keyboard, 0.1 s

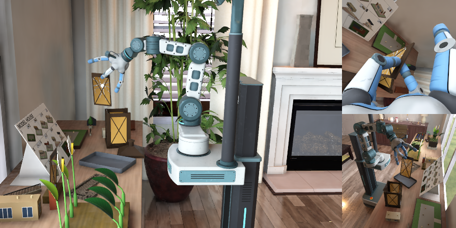R -334 262 1819, -72 63 30, 20 -22 95, 0, tips 0 -7 156, 97 0 156, 0 9 157, -97 0 156. Base. Camera 673, 1 24 97, 100 -3 0

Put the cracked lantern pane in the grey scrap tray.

> f6 s8 q4
